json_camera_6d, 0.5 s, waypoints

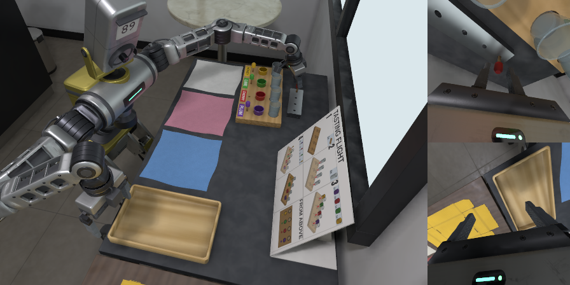R -257 178 763, -1 68 73, 43 -66 62, 110. L 379 -270 1365, 32 59 74, -22 -72 66, 36. Base. Camera 1665, 1 -68 -73
{"right": {"position": [-0.257, 0.178, 0.763], "rotation": [-0.903, -0.322, 0.285, 0.430, -0.656, 0.620], "gripper": 0.110}, "left": {"position": [0.379, -0.270, 1.365], "rotation": [-0.922, 0.373, 0.101, -0.217, -0.718, 0.661], "gripper": 0.036}, "base": [0.000, 0.000, 0.000]}

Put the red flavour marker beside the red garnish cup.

{"right": {"position": [-0.257, 0.178, 0.763], "rotation": [-0.903, -0.323, 0.285, 0.430, -0.656, 0.620], "gripper": 0.110}, "left": {"position": [0.385, -0.260, 1.378], "rotation": [-0.922, 0.375, 0.100, -0.218, -0.714, 0.665], "gripper": 0.036}, "base": [0.000, 0.000, 0.000]}
